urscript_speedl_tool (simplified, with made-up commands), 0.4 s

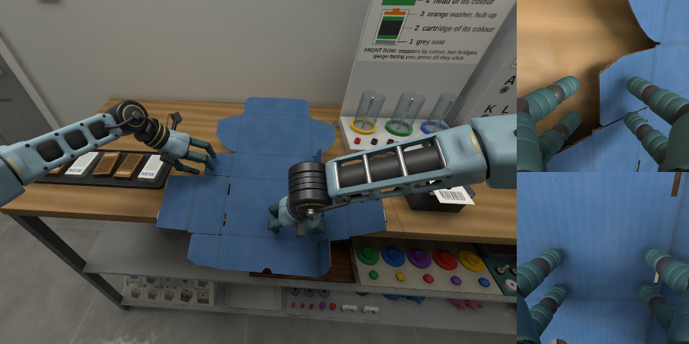R 86 494 333, 2 94 34, 100 0 -7, 68, tips 19 -42 131, 19 43 131, -19 42 131, -19 -42 131. L -149 448 497, 57 78 24, 82 -52 -25, 40, tips 18 28 131, 19 -28 131, -19 -28 131, -19 28 131. Base. Camera 1350, 0 70 72, 100 0 0

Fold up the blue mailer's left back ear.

right: speedl(in_tool([0.000, 0.000, 0.000, 0.00, 0.00, 0.00]), a=5)
right: rq_move(100)
right: set_thumb([0.000, 0.000, 0.000])
right: set_index([0.000, 0.000, 0.000])
right: set_middle([0.000, 0.000, 0.000])
right: set_ring([0.000, 0.000, 0.000])
left: speedl(in_tool([0.001, -0.002, 0.002, 0.00, 0.00, 0.00]), a=5)
left: rq_move(164)
left: set_thumb([0.000, 0.000, 0.000])
left: set_index([0.000, 0.000, 0.000])
left: set_middle([0.000, 0.000, 0.000])
left: set_ring([0.000, 0.000, 0.000])
set_base([0.000, 0.000, 0.000])
